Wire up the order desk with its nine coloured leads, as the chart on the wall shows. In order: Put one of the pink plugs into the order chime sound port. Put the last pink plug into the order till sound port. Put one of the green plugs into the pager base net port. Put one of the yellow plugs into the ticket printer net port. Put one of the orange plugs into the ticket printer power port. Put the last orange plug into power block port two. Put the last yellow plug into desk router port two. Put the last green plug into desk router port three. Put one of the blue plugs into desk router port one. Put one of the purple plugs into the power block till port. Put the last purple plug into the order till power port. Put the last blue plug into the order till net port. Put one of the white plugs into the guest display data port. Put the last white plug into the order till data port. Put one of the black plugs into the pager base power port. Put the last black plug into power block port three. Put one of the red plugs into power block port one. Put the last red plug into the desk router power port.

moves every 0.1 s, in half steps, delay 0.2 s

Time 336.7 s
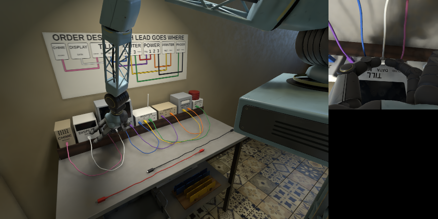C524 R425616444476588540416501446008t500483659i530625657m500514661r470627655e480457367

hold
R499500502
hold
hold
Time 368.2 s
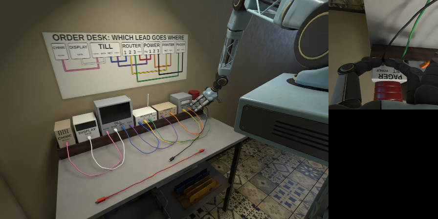C524 R577617534473588539416499446004t500485659i530628654m500512661r470626655e594452456

R488498521
hold
hold
hold
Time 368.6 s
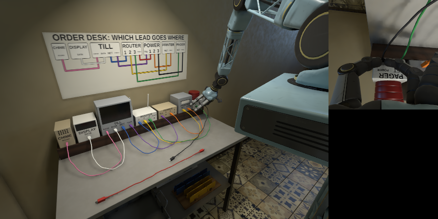C524 R577616535474588539416499446004t500485658i530628654m500512660r470626655e595453456

hold
hold
R491502508
R494502503
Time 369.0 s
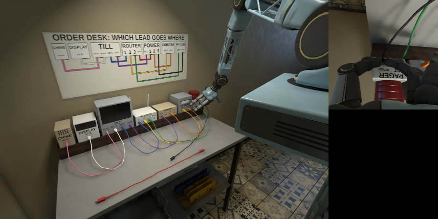C524 R577616535474588539416499446004t500485658i530628654m500512660r470626655e595453456

R495502501
hold
hold
R496502500
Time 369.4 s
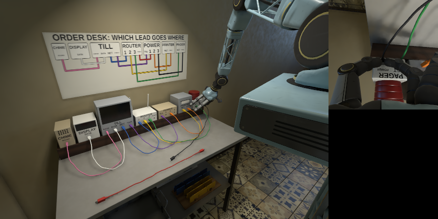C524 R577616535473588540416499446004t500485658i530628654m500512660r470626655e594452456

R498502496
hold
hold
hold
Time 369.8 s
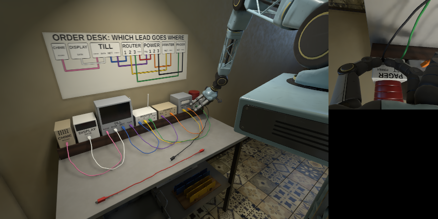C524 R576616535473588540416499446004t500485658i530628654m500512660r470626655e594452456

R499502497
hold
R502500497
hold
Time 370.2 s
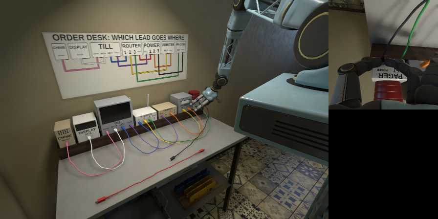C524 R576616534473588540416499446004t500485658i530628654m500512661r470626655e594452456

hold
hold
Rt500498499i500497503m500503499r500498502
Rt500494499m500507499
Rt500493499i500497503m500508499r500499501
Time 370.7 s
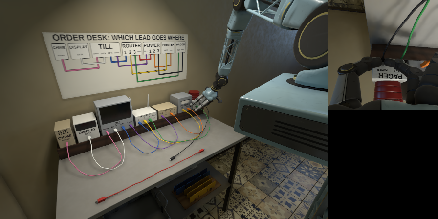C524 R577616534473588540416499446004t500485658i530628654m500512661r470626655e594452456

R500500500
Rt500498501m500502501
hold
Rt500501500m500499500
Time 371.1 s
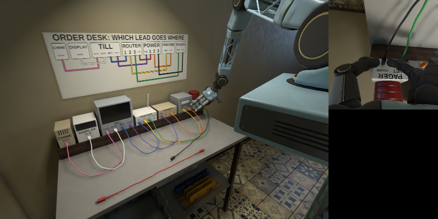C524 R577617534473588540416499446018t500479658i530625657m500519660r470625657e594452456

Rt500501500m500499500
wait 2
R501500498
R504500493
R506500490
R506498490
R504498493
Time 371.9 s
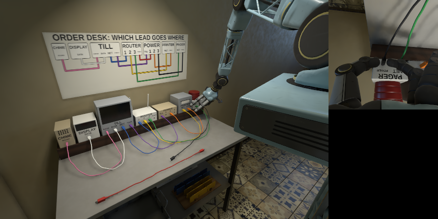C524 R577617533473588540416499446016t500479658i530625657m500518660r470625657e594452456

hold
hold
hold
R497504498t500503500m500497500
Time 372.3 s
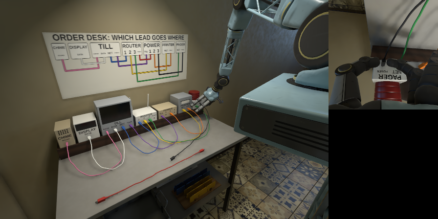C524 R578617532473588540416499446016t500479658i530625657m500518660r470625657e594451455

R497506498t500505500m500495500
R494508499m500495500
R494506499t500501499m500497499r500499501
Rt500505497i500496503m500491495r500495505
R500502500t500501500i500499500m500499500r500499500
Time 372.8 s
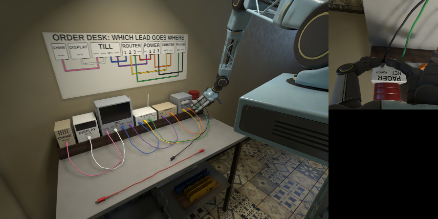C524 R577618532473588540416499446008t500483658i530625657m500515660r470625657e593452456

Rt500502499i500499501m500496498r500498502
R500500500t500499502i500503498m500504503r500503497
Rt500499501m500503502
Rr500501499
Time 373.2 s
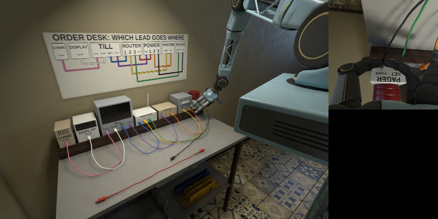C524 R577618532473588540416499446002t500485657i530623658m500510658r470622659e593453456

hold
hold
R498500503r500503497
R496500507
R494500510
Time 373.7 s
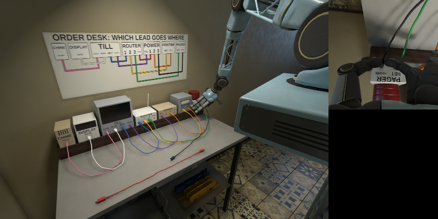C524 R577618532473588540416499446005t500485658i530624658m500513660r470623659e593453456

R491498511r500504497e511502501
R490498513t500500501i500502498e511502501
R489498515r500502498e506504501
R487500515e503506502
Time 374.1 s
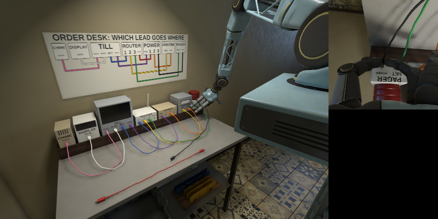C524 R577618533474588539416499446005t500485657i530624658m500513660r470622659e594453456

R485500514t500498503e501506503
R490500510e499504502
Ri500503497e497504501
Rt500497504
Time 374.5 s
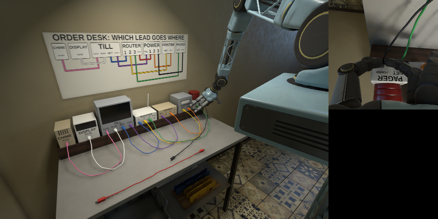C524 R576618534474588540416499446004t500486656i530623658m500513660r470625657e595454456

Ri500503496
Rt500495504i500504496m500502500
R489500507t500490504i500505495m500505500
R491500504t500489505i500504495m500505500
R494500503t500488505
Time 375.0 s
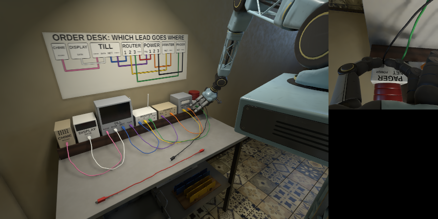C524 R576618534474588540416499446004t500486656i530623658m500513660r470624657e595454456

R497500501t500489505i500502498
R503492495i500502498
R509484484t500492504i500503496
R523468456t500501499i500505495
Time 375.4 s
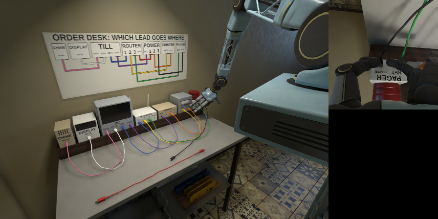C524 R576618534473588540416499446015t500480658i530623659m500518660r470624657e594453456

R533454431498498499500t500505497i500503497
R513462413500490500500t500506497i500503497
R481478404499478502500
R458492404497470501500
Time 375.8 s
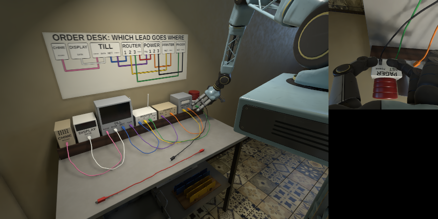C524 R580611525473588539416499445020t500475660i530622659m500518660r470624657e594445453

R455494410497466501500i500503497
R452498415499462502500
R452498422499462502500i500503497
R456498429497462501500i500503497
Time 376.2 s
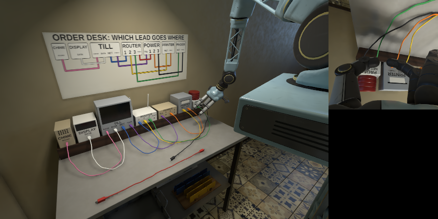C524 R573608506466588533428498430016t500479658i530621660m500518660r470624657e590437449

R455498433497462501500
R456500436499460502500i500503497e497496498
R457500438499462502500i500503497
R462500441497462501500i500503497
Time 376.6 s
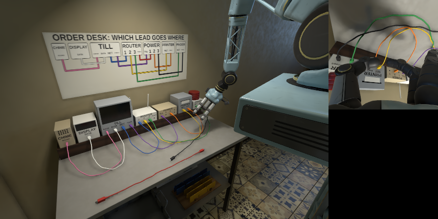C524 R564608490458588522450498413016t500479658i530619662m500518660r470624657e586435447

R459500442497462501500i500503497
R459500442497462501500i500503497
R459500442497462501500
R461500443497462501500
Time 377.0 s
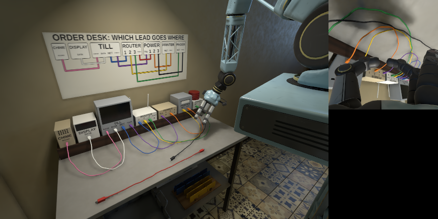C524 R555608477453588509476497403016t500479658i530617663m500518660r470624657e583434446

R460500445497464501500i500506495
R460500445497464501500i500506495
R458500444499462502500
R457502443499462502500i500505496
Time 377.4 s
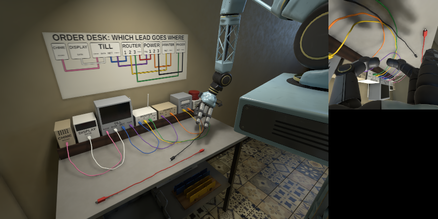C524 R546608465452588495503496400016t500479658i530616665m500518660r470624657e576434445

R455502442497462501500i500505496
R454502439498462499500i500505496
R453502436498464499500i500504496
R453504434498464499500e448504486
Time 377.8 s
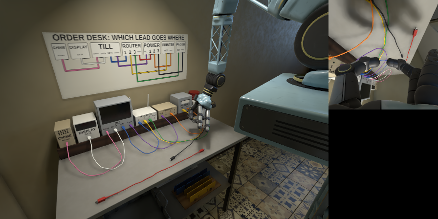C524 R537608452455587481531496405016t500479658i530621661m500518660r470624657e567434443

R449506432498464499500i500503497
R444508424498464499500i500505496
R441512418498464499500
R438518416498468499500i500503497
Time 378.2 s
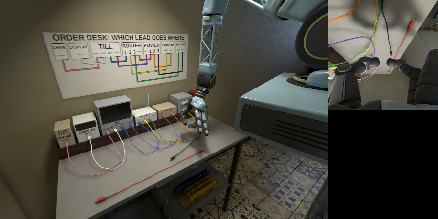C524 R527609438462587469555495417016t500479658i530621660m500518660r470624657e556434440

R439522417498474499500
R444528424500484500500
R454536435
R470540455e494540519
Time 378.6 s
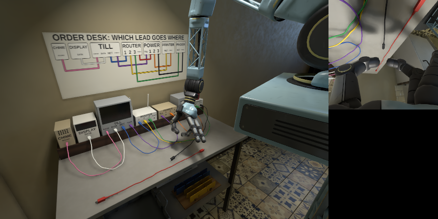C524 R515612421471587460573494432016t500479658i530625657m500518660r470624657e541437435

R484536475
R494522490
hold
hold
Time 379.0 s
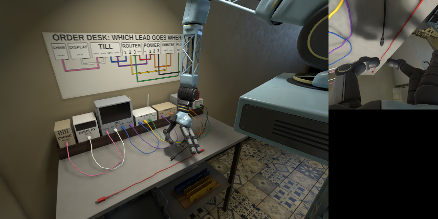C524 R507620410472587460575494434016t500479658i530625657m500518660r470624657e538445438

hold
R499514502
R499526502500502500500
R500534504
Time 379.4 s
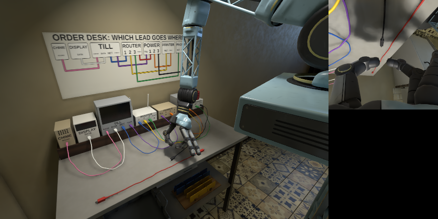C524 R507621410472587460575494434016t500479658i530625657m500518660r470624657e538446438

R501534505500504500500
R501536503
R501536503500504500500
R501538503
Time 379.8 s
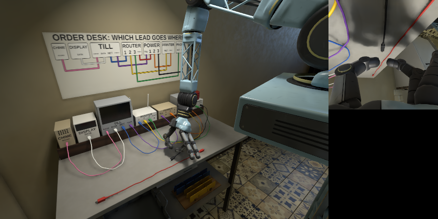C524 R507628411471587460574494433016t500479658i530625657m500518660r470624657e538452442

R502536501
R500530500500500500500
R500526500
R500518500
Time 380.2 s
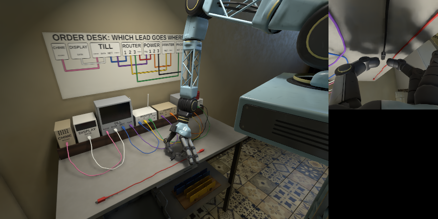C524 R507636411471587460573494432016t500479658i530625657m500518660r470624657e539461445

R500512500
hold
hold
hold
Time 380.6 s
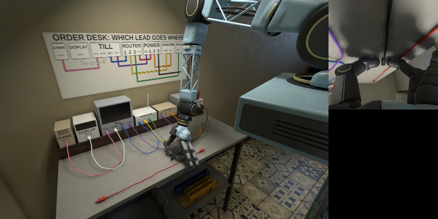C524 R507640411471587460573494432015t500480657i530625657m500518660r470624657e539465447

R501500498t500501501m500498500
R501498498501498498500t500504501m500495500
R501498498m500495500
Rt500505500m500495500
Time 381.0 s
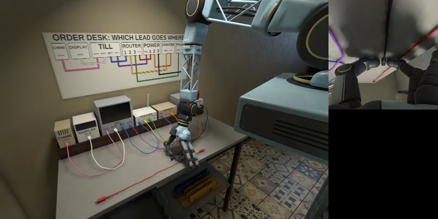C524 R507640411470587461573494432015t500480657i530625657m500518660r470624657e540465447

Rt500500499m500499499
Rt500505496i500496504m500489494r500497503
Rt500512492i500493506m500479486r500493506
Rt500516489i500493506m500474481r500493506
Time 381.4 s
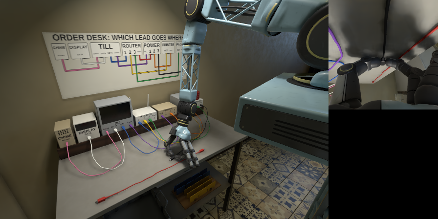C524 R507639411471587461573494432008t500483658i530625657m500515661r470624657e539464446

Rt500516490i500492506m500475483r500492506
Rt500517490i500492506m500474483r500492506
Ri500492506r500492506
Ri500492505r500492505
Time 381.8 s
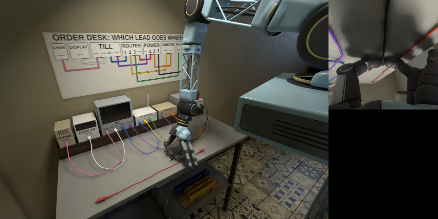C524 R507639411471587461573494432005t500484657i530618663m500512659r470617663e538464446

Ri500492505r500492505
Ri500492505r500493504
Ri500507495r500509493
Ri500515488r500516489
